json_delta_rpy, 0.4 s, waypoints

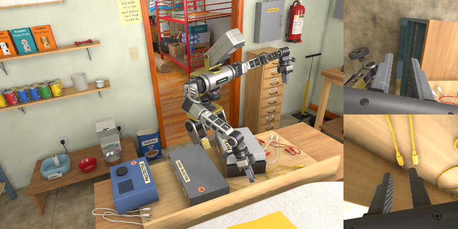R 634 -393 93, 45 7 -89, -47 86 -17, 24. L 344 398 269, 16 5 -99, 88 -46 12, 24. Base. Camera 1090 -1134 897, -72 51 -47, 62 78 -10

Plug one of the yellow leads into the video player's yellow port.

{"right": {"position": {"x": 30.2, "y": 1.4, "z": -67.4}, "rotation": {"roll": 0.0, "pitch": 0.1, "yaw": 0.1}}, "left": {"position": {"x": 0.0, "y": 0.1, "z": 0.2}}}
